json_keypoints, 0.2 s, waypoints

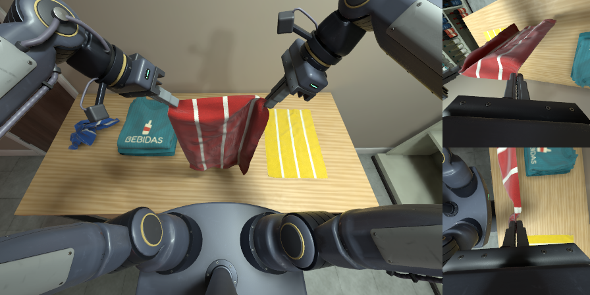R 343 -117 1275, 1 43 -90, 100 -2 0, 2. L 343 116 1275, 23 -52 -82, 37 83 -42, 2. Base. Head 0 60. Camera 38 0 1591, 50 0 -87, 0 -100 0
{"right": {"points": [342.0, -168.4, 1383.1, 331.9, -116.3, 1274.9, 354.3, -116.7, 1275.0]}, "left": {"points": [315.5, 178.6, 1373.3, 346.6, 125.1, 1269.9, 338.6, 107.0, 1279.2]}, "base": [0.0, 0.0, 0.000], "head": [-0.002, 1.052]}

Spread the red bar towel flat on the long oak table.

{"right": {"points": [342.0, -168.5, 1383.2, 333.1, -116.4, 1275.0, 353.1, -116.7, 1275.1]}, "left": {"points": [315.5, 178.5, 1373.4, 346.3, 124.3, 1270.4, 339.0, 107.7, 1278.9]}, "base": [0.0, -0.2, 0.000], "head": [0.000, 1.052]}
